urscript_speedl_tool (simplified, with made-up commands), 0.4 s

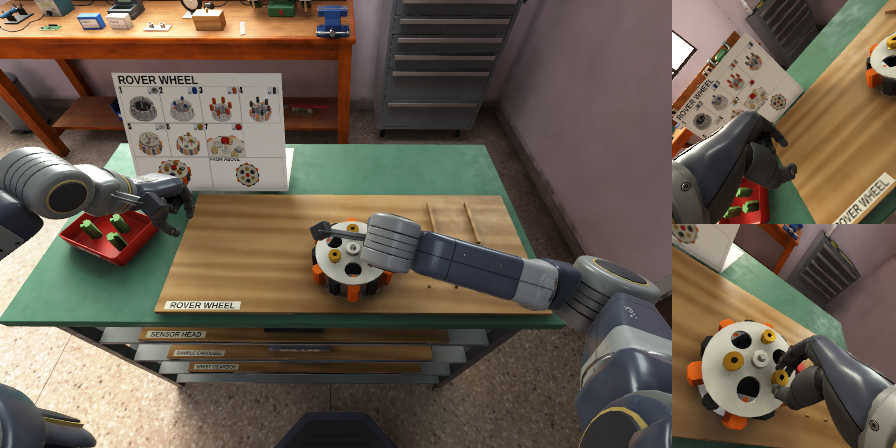R 76 540 341, -1 100 -1, 20 1 98, 18, tips 16 30 124, 24 64 125, 6 62 124, -10 42 56, -22 42 51. L -295 464 366, 0 100 0, -26 0 -96, 17, tips 15 -25 124, 15 -69 126, 6 -43 74, -10 -40 66, -21 -39 59. Base. Head 0 52. Camera 637, 0 79 61, 100 0 0

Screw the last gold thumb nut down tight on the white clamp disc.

right: speedl(in_tool([0.001, -0.001, 0.000, 0.00, 0.00, 0.28]), a=5)
right: rq_move(203)
right: set_thumb([-0.009, -0.058, 0.018])
right: set_index([0.005, 0.037, 0.010])
right: set_middle([0.000, 0.024, 0.008])
right: set_ring([0.000, 0.000, 0.000])
right: set_little([0.000, 0.000, 0.000])
left: speedl(in_tool([-0.002, 0.000, 0.001, 0.00, 0.00, 0.00]), a=5)
left: rq_move(210)
left: set_thumb([0.000, 0.000, 0.000])
left: set_index([0.000, 0.000, 0.000])
left: set_middle([0.000, 0.000, 0.000])
left: set_ring([0.000, 0.000, 0.000])
left: set_little([0.000, 0.000, 0.000])
set_base([0.000, 0.000, 0.000])
set_head([0.00, 0.00])
